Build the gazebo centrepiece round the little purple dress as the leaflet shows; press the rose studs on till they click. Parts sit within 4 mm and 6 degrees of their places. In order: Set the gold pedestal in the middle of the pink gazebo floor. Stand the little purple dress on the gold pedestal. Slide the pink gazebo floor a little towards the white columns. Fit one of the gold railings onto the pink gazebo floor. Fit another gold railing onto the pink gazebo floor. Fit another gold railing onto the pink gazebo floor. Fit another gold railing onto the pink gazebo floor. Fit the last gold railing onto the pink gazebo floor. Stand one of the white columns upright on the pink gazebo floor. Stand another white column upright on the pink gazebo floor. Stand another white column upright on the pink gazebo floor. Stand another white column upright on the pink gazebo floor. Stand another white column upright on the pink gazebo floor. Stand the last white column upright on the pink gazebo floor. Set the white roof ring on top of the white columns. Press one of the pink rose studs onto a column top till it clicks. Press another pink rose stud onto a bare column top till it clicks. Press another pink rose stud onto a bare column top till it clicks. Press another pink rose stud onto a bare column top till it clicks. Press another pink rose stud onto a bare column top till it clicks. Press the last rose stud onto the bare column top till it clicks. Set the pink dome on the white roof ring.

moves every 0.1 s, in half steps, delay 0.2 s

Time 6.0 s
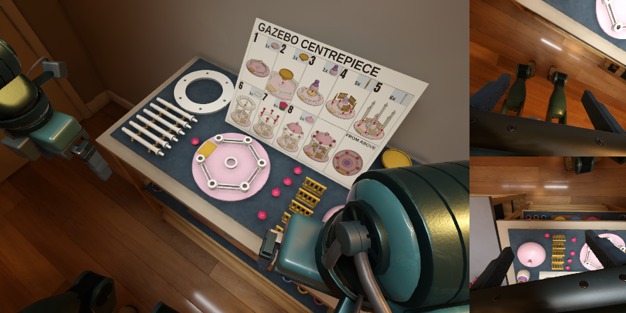C558 R529584260501600500406501535110e534547187 L435600308500600500594500465110e364549333

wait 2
R501504502501504502500
R499508503502512503500e503512501
R499512506501520506500e507522503
R497516511503526508500e509530506
R495522515504532510500e508532509
R491526520503538512500e510538513
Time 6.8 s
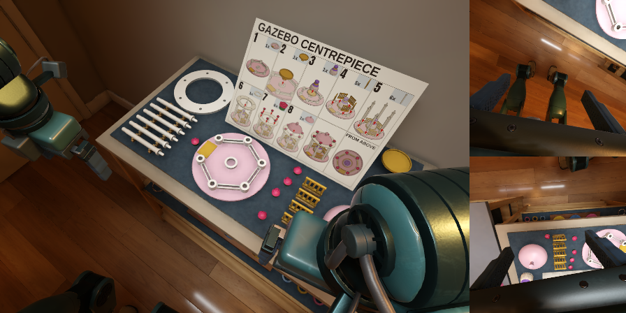C558 R529587261497600502412496547110e535551188 L435601308500600500594500465110e364549333

R488528526502542515500e513540520
R485528533500544514500e512540528
R479528539498548515500e514538534
R474528545495550515500e515540540
R470526550493548511500e513532551 Le499496498
